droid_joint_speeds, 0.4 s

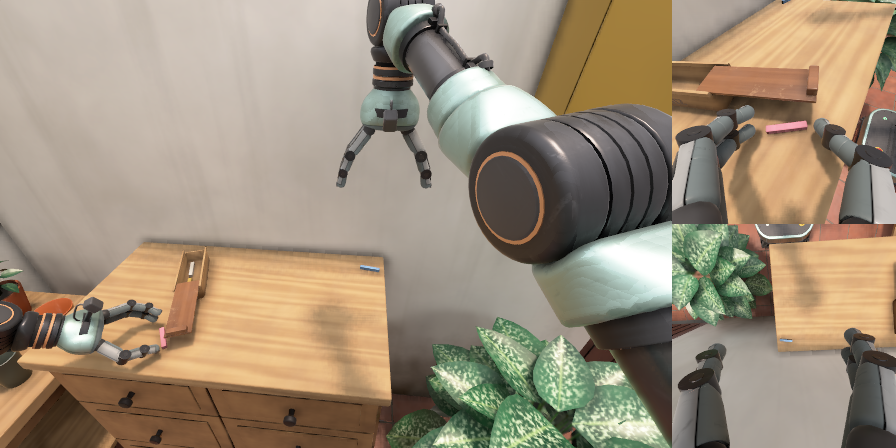R joints 112 -19 4 8 -115 -69, 622 -27 357, 0 0 -100, 0 100 0, 126, tips 0 -75 146, 12 74 147, -12 74 147. L joints -14 76 87 135 -55 -4, 495 442 37, 48 -66 -57, -86 -49 -14, 66, tips 0 42 146, 12 -40 147, -12 -40 147. Torso joints 594. Camera 142 11 575, 83 8 -55, 10 -100 0

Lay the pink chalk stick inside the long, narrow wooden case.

[0.00, 0.00, 0.01, 0.00, 0.00, 0.00, 0.00, 0.000, 0.000, 0.000, 0.000, 0.000, 0.000, 0.000, 0.000, 0.000, 0.03, -0.14, 0.03, -0.17, 0.06, 0.07, 0.48, 0.000, 0.000, 0.000, 0.000, 0.000, 0.000, 0.000, 0.000, 0.000, 0.000]
